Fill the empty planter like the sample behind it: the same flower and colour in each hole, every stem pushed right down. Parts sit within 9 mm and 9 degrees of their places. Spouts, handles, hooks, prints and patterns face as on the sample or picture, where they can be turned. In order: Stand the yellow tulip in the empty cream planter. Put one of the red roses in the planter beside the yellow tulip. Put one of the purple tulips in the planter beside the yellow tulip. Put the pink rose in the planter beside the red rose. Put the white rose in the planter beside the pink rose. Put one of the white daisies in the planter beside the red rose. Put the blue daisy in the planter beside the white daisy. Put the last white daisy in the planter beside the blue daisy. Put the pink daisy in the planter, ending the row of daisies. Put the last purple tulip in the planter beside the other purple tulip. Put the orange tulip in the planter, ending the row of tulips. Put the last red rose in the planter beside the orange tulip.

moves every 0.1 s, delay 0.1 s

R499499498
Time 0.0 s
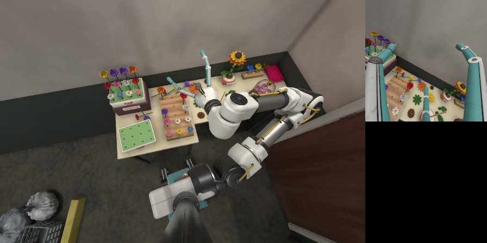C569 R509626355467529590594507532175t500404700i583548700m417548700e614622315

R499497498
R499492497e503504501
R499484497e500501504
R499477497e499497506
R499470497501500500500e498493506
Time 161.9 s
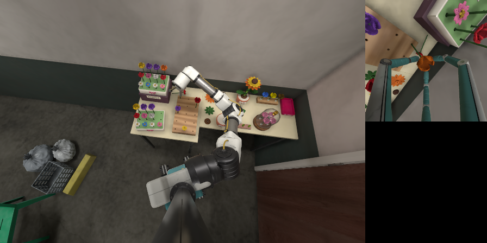C569 R496737415497588547502453588044t500472698i524514699m475515699e575697340

R462468465500508498500e476467525
R455477458500508498500e472464526
R451486454500508499500e466465524
R450491452500507499500t500510498m513491496e462465522
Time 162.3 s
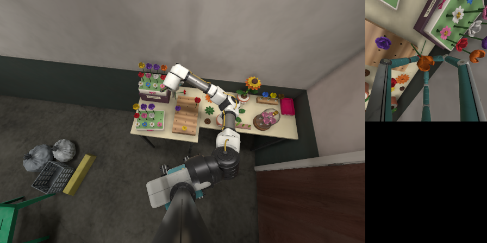C569 R484727404502588547508453588044t500472698i524514699m475515699e568688348

R449496452500506499500e457464520
R449499452500506499500e453465517
R451504453500507499500e451465514
R454508456500507499500e449468510
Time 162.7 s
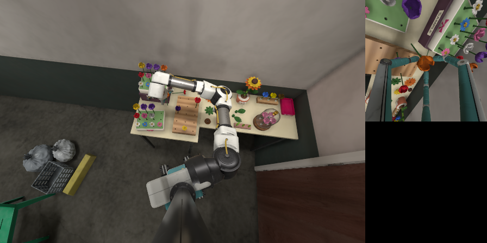C569 R468726389507588547514452587044t500471699i524514699m474515699e553676355

R462512464501507499500e455474506
R472515473501507499500e463483502
R483513483e478487501
R492510491500503500500e488492500
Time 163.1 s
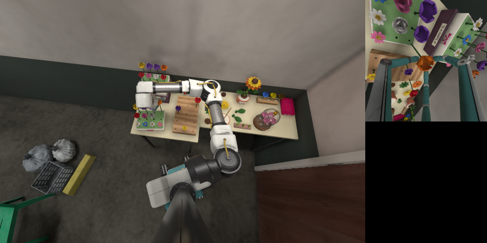C569 R457730378512587547521451585044t500471699i524514699m474515699e538667358

R497507496e496496500
R499505499e500499500
R500503499
hold
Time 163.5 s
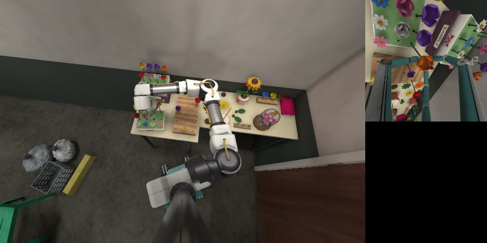C569 R456734377512587547522451585044t500471699i524514699m474515699e534665358

hold
hold
hold
R499502499502500500500
R499505498503500499500
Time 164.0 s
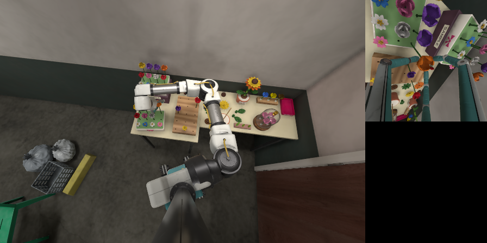C569 R456734377512587547522451585044t500471699i524514699m474515699e535665358

R499507498
R499507498
R500507499
R500507499
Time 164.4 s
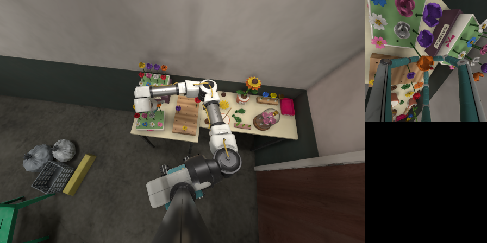C569 R456736377513586549522449583044t500471699i524514699m474515699e534666358

R500505499
hold
hold
hold
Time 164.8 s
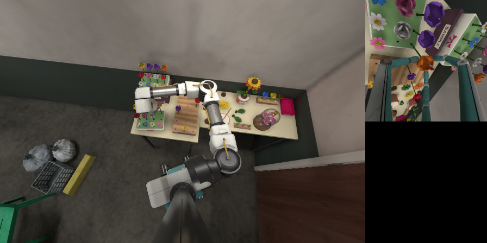C569 R456738377513586549522449583044t500471699i524514699m474515699e534667357

R499499498
Rm513490496
R499502498t500511498i486493496m514489495
R499506498i485492496m515489495
R499511499
R499513499
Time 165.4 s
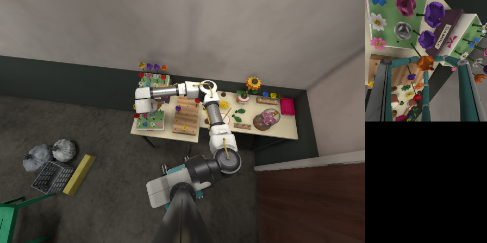C569 R456739377513586549522449583044t500472699i524514699m474515699e534667357

R500515499
R500515499
R500515499
R499515499
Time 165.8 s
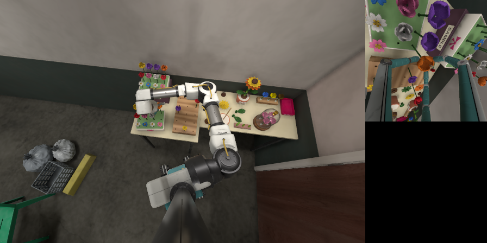C569 R456743377513586549522449583044t500472699i523515699m474515699e533669357

R499513499
hold
hold
Ri486490496
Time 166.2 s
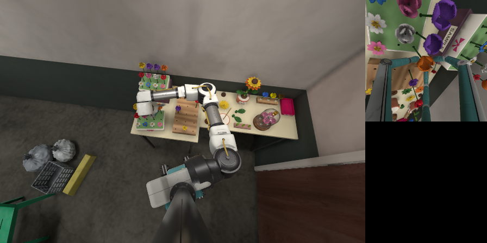C569 R456747377513586549522449583044t500472699i523515699m474515699e533671357

hold
hold
R499499499
hold
hold
Ri487490496m516490495
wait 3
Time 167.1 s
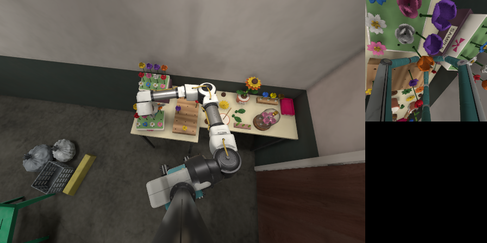C569 R456747377513586549522449583044t500472699i524514699m474515699e533671357

hold
Rt500507499i490493497m511493497
R500500498t500502499i497498499m503498499
R500501498t500499500i501500500m499500500
Rt500499500i501501500m499501500
R500501499t500498500i502500500m499501500
Rt500497500i502501500m498501500
Rt500493500i507503500m494503500
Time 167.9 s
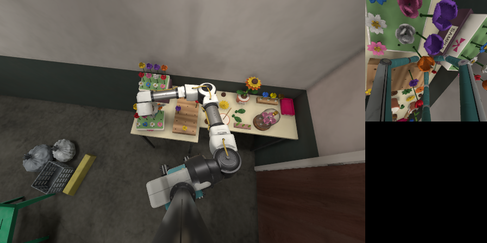C569 R456748377513586549522449583048t500470699i526516699m473517699e533671357

Rt500490500i510505500m491504500
Rm493503500
Rt500495501
hold
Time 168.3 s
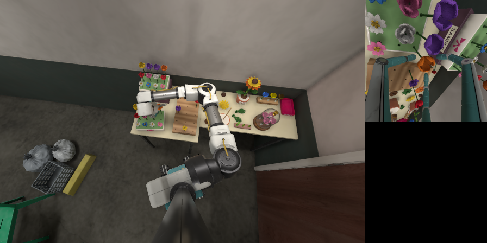C569 R456748377513586549522449583067t500460699i535520699m465520699e533671356

Rm500500501
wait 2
R498491494
R497482489
R495472483
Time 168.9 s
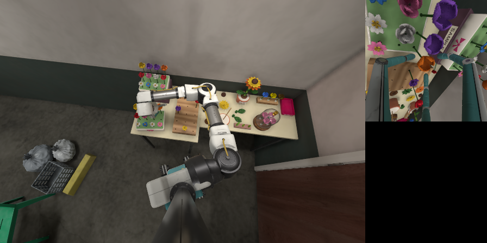C569 R456747376513586549522449583070t500459700i536521699m464520700e533671356

R496467481500500501500e495474504
R503471489497501504500e513475506
R514480503494502509500
R528494520492503511500
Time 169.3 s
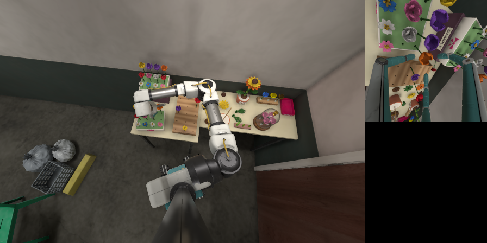C569 R456737372511587548523451584070t500459700i536521699m464520700e533665358

R539504534491503512500
R544512542492502511500e572514493
R545516545493502509500e568517489
R544519546494501508500e559515487
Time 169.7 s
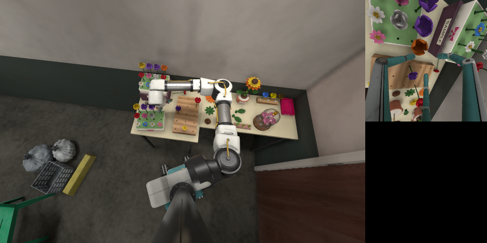C569 R467739382500592539532463587070t500459700i536520699m464520700e552665358

R543520546494501507500
R542521546495501507500
R542521546495502507500
R542523546495502507500
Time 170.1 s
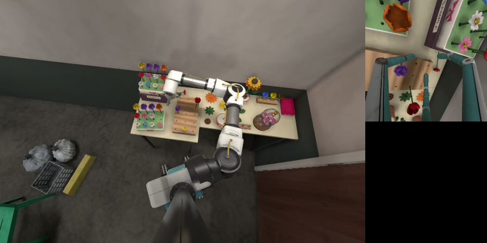C569 R480746397493594532535472589070t500459700i536521699m464520700e570669353

R542524546495502507500
R541525546494502507500
R540525546494502507500
R539527545494502507500
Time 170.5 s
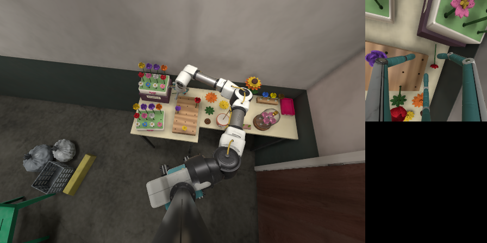C569 R493755412486596526539481590070t500459700i536521699m464520700e579672349

R537529544494502508500
R533528540494502508500
R528527534493502508500
R519522525494502507500
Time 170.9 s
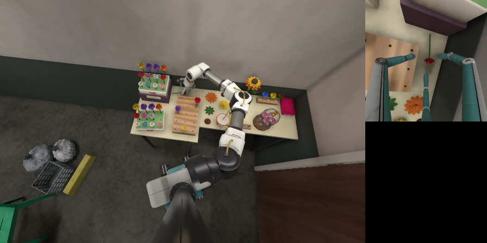C569 R505764426478596518543492590070t500459700i536521699m464520700e580677347

R511517516495502506500
R504511508497501504500
R501505503498501502500
R499501500
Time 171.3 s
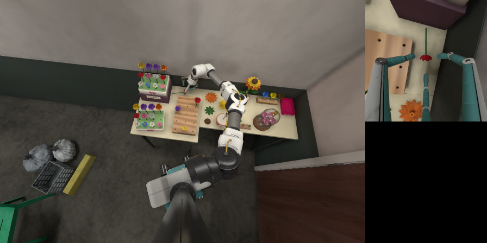C569 R509770431472595513544501590070t500459700i536521699m464520700e575681347

hold
hold
hold
R498506499t500506500i495498501m505497500
R495513500t500511500i491495501m509495500
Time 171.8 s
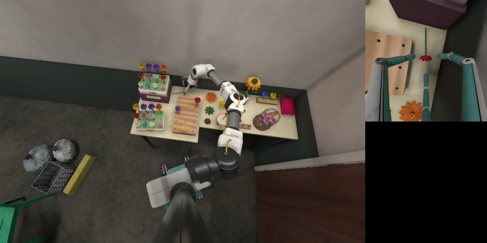C569 R508771432472595512545502589069t500459700i536520699m464520700e574682348

R493521500t500504499i495498500m505497499
R492524501t500508498i489494497m511494497
R492524501t500502500i497498500m503499500
R492523501t500504500i495497500m504498500
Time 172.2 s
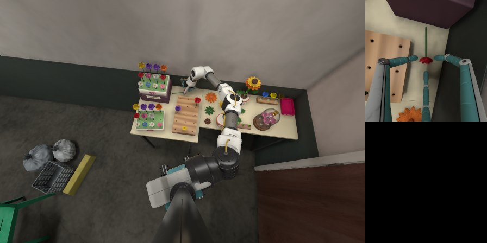C569 R506779433472595512545502589044t500470698i524514698m476514698e569686348

R493519500t500499501i502501501m498501501
R494515500
R497508500
hold
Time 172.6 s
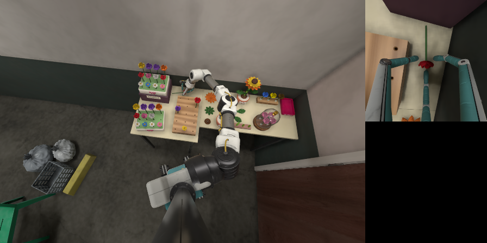C569 R505785433472595512545502589047t500469699i526515699m474515699e565688348

hold
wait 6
Rt500505500i496498500m503498500
hold
Ri496498500m503498500
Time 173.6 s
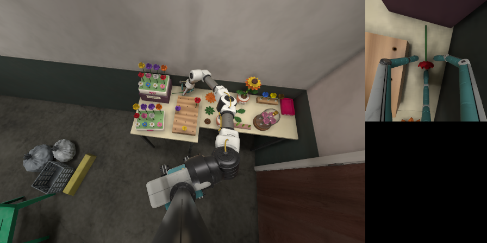C569 R505785433472595512545501589046t500470699i526515699m475515699e564689348

Rt500504500i496498500m503498500
Rt500504500i497498500m503498500
Rt500504500i497498500m503498500
Rt500504500i497498500m503498500
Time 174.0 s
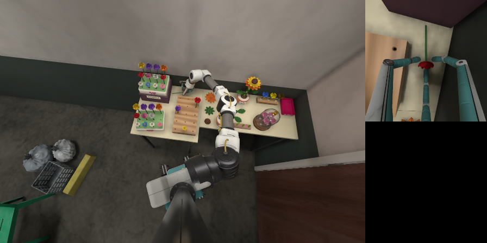C569 R505785433472595512545501589034t500477699i520512699m479512699e564689348

Rt500504500i497498500m503498500
Rt500504500i497498500m503498500
Rt500499500i501500500m499501500
Rt500504499i495497499m505497499
Rt500507497i491495497m509495497
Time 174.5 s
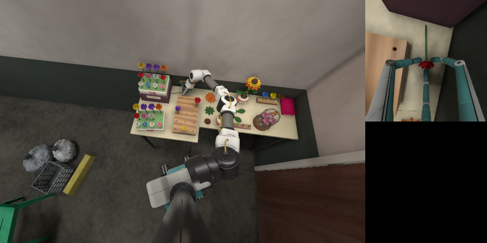C569 R505785433472595512545501589029t500480700i518511699m481511699e564689348

hold
Rt500506499i493496498m507496498
Rt500504500i495497499m506496499
hold
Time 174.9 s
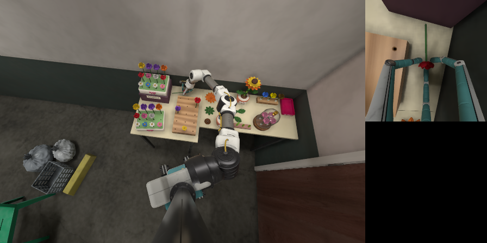C569 R505785433472595512545501589027t500481699i517510699m482511699e564689348

Rt500504499
Rm506496498
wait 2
R500486498
R500475498501499500500
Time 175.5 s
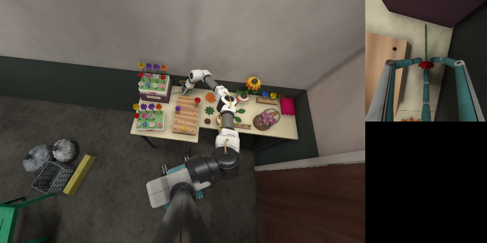C569 R505785433472595512545501589027t500481699i517510699m482511699e564689348

R500468495504496500500
R499470491507493500500
R498472485511488499500
R497473480514485498500
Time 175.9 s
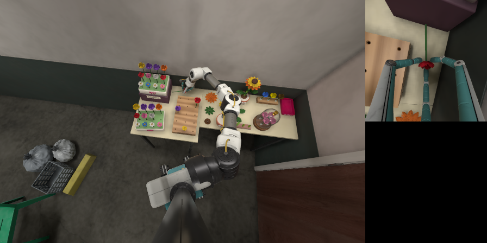C569 R505777433472595515542498591027t500481699i517510699m482511699e570685348

R495474474516483497500
R493474471517483497500
R491475468518483496500
R489475467518482496500
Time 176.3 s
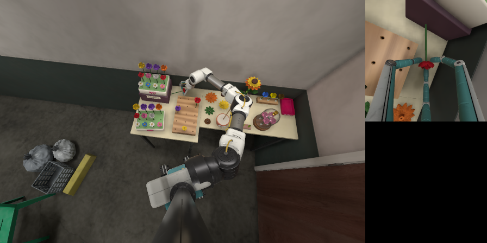C569 R503769427471592526525481595027t500481699i517510699m482511699e583681344

R488476465517482495500
R486477464517483494500
R485478462518484493500
R483479461518484492500
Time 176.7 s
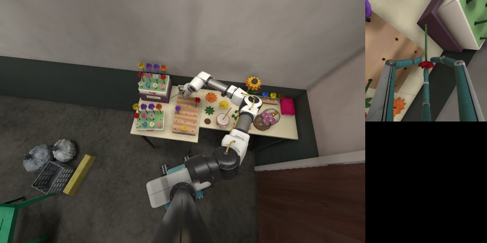C569 R500761417470587539504461592027t500481699i517510699m482511699e593676340

R482480460517484492500
R481480460517485491500
R479481459517485490500
R478482458518486489500
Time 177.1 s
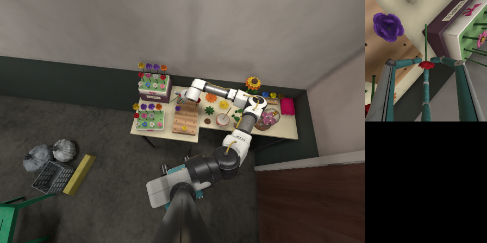C569 R493753404470580552481442579027t500481699i517510699m482511699e597674338

R477484458518486489500
R476485459518486488500
R475486460518487488500
R475487462518488488500
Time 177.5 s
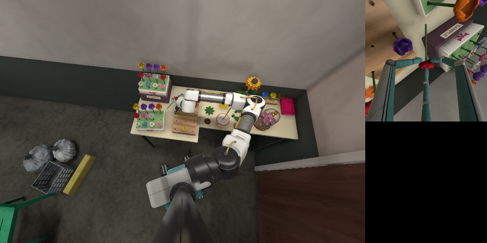C569 R487749393470573561464432564027t500481699i517510699m482511699e595675339

R478490468515491490500
R483493475512493492500e480503510
R487495481509495493500e480491514
R486496482507495494500e470469524
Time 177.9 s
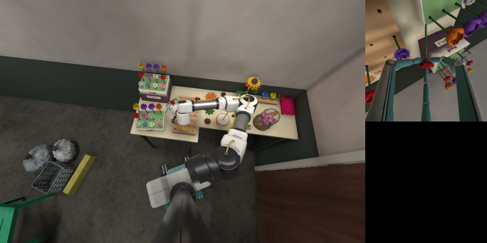C569 R479745382471564571448427544027t500481699i517510699m482511699e586678344

R486496482507495494500e453443534
R484496480509495492500e426424540
R483496477513494489500t500505499i494497498m507495498e404425535
R480496475516493486500t500506498i493496497m507494497e396443524
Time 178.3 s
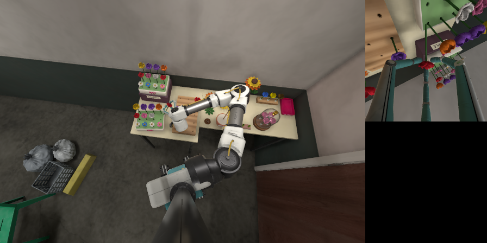C569 R474744377470560574441427536027t500481699i517510699m482511699e572665353

R477497473517492484500i492496497m508494497e397466510
R475499473518492483500e404486501
R473501473518493482500t500504499i496498499m506496498e414503495
R473503476517494483500e421510488
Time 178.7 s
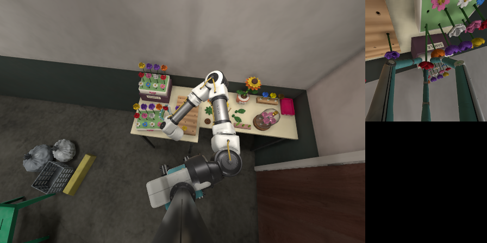C569 R467743369472549583426435514026t500481699i516510699m481510699e531651359

R473505478516494483500e422507482
R476505483514495486500e432504480
R481504487511497488500i496497499e444501480
R487504491507498492500e462499485
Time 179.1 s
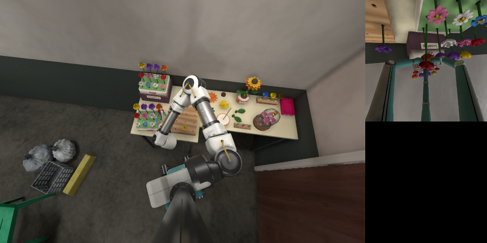C569 R460743363474540588415447499027t500481699i517510699m481510699e513653355

R493503495504499495500e476497490
R497503497e484497492
R499504498e488497494
Re492497496
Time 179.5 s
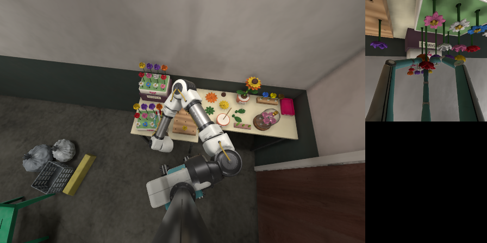C569 R457745362476536590412453494027t500481699i517510699m482510699e501652350

R499502499
hold
hold
hold
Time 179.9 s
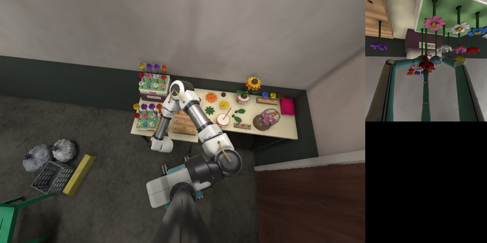C569 R457746362476536590412454495027t500481699i517510699m482510699e500652349

hold
hold
hold
R499500499
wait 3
R500501498
R500503498499500500500
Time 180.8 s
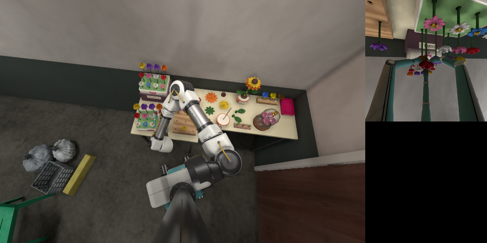C569 R457746362476536590412454495027t500481699i517510699m482510699e500652349

R500505499
R499506499
R499507499
R499507499m507497498
